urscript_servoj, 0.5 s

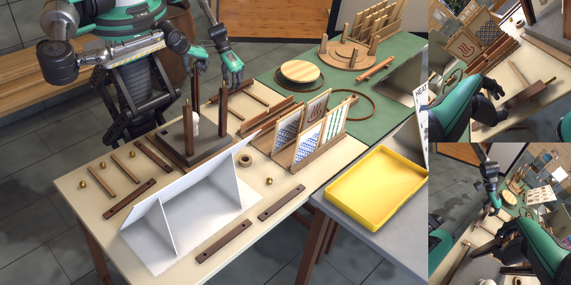R joints 84 36 -88 122 86 -54 -5, 310 60 235, -2 1 -100, 0 100 1, 16, tips 16 35 124, 23 66 125, 4 66 124, -10 40 66, -21 39 59. L joints -55 42 14 142 15 -48 32, 261 287 60, 0 0 -100, -100 2 0, 27, tips 15 -26 124, 24 -68 126, 6 -68 125, -10 -40 66, -22 -39 59. Torso joints 323. Base. Camera 1241 -667 980, -55 49 -67, 66 75 1
servoj([1.4704, 0.6360, -1.5371, 2.1370, 1.5068, -0.9375, -0.0903]) # right
rq_move(212) # right
set_thumb([0.016, 0.035, 0.124]) # right
set_index([0.023, 0.066, 0.125]) # right
set_middle([0.004, 0.066, 0.124]) # right
set_ring([-0.010, 0.040, 0.066]) # right
set_little([-0.021, 0.039, 0.059]) # right
servoj([-0.9684, 0.7364, 0.2512, 2.4753, 0.2613, -0.8457, 0.5587]) # left
rq_move(183) # left
set_thumb([0.015, -0.026, 0.124]) # left
set_index([0.024, -0.068, 0.126]) # left
set_middle([0.006, -0.068, 0.125]) # left
set_ring([-0.010, -0.040, 0.066]) # left
set_little([-0.022, -0.039, 0.059]) # left
set_torso([0.323])
set_base([0.000, 0.000, 0.0000])

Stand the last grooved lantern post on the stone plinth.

rq_move(252) # right
set_thumb([0.017, 0.049, 0.119]) # right
set_index([0.022, 0.060, 0.123]) # right
set_middle([0.004, 0.060, 0.121]) # right
servoj([-0.9195, 0.7089, 0.1641, 2.3871, 0.2021, -0.7865, 0.5536]) # left
set_ring([-0.010, -0.040, 0.067]) # left
set_little([-0.021, -0.039, 0.059]) # left
